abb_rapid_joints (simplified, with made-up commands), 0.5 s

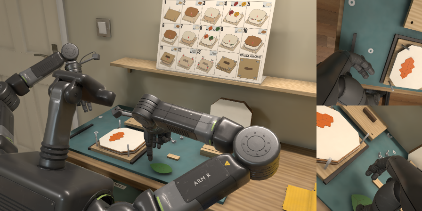R joints 148 44 -90 129 89 -81 74, 466 -91 71, 0 1 -100, 97 25 1, 60, tips 15 9 125, 24 85 126, 6 84 125, -10 40 66, -22 39 59. L joints 143 50 -93 74 131 -112 88, 526 245 149, -51 -72 -46, -35 -32 88, 37, tips 14 -21 124, 24 -73 125, 6 -73 125, -10 -41 66, -21 -39 59. Torso joints 56. Base. Camera -238 -512 578, 80 46 -39, 49 -87 -1
T_ROB_R: MoveAbsJ [148.2,43.6,-90.0,128.9,89.0,-80.7,73.9], v10, fine, tool0;
T_ROB_R: g_MoveTo 60.3;
T_ROB_R: Set_thumb [14.6,9.3,124.6];
T_ROB_R: Set_index [24.1,84.8,125.6];
T_ROB_R: Set_middle [6.2,84.4,125.4];
T_ROB_R: Set_ring [-10.0,40.1,65.6];
T_ROB_R: Set_little [-21.7,38.8,59.3];
T_ROB_L: MoveAbsJ [142.8,50.3,-93.3,73.6,131.1,-112.0,87.5], v10, fine, tool0;
T_ROB_L: g_MoveTo 36.6;
T_ROB_L: Set_thumb [14.5,-21.0,124.0];
T_ROB_L: Set_index [24.1,-72.5,124.9];
T_ROB_L: Set_middle [6.3,-72.7,124.9];
T_ROB_L: Set_ring [-9.9,-40.5,66.0];
T_ROB_L: Set_little [-21.3,-39.0,59.5];
Set_torso [56.0];
Set_base [0.0,0.0,0.0];

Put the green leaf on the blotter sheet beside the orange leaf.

T_ROB_R: MoveAbsJ [149.7,46.2,-92.4,134.1,87.1,-88.0,88.2], v100, fine, tool0;
T_ROB_R: Set_thumb [14.7,9.2,124.5];
T_ROB_R: Set_index [24.0,84.5,125.6];
T_ROB_R: Set_middle [6.1,84.1,125.4];
T_ROB_R: Set_ring [-9.6,40.5,65.4];
T_ROB_R: Set_little [-20.7,38.8,59.0];
T_ROB_L: g_MoveTo 36.1;
T_ROB_L: Set_thumb [14.6,-21.2,123.9];
T_ROB_L: Set_index [24.1,-72.6,124.9];
T_ROB_L: Set_middle [6.3,-72.8,124.8];
T_ROB_L: Set_ring [-10.0,-40.6,65.4];
T_ROB_L: Set_little [-21.0,-39.0,59.5];
Set_base [0.0,-0.2,0.0];
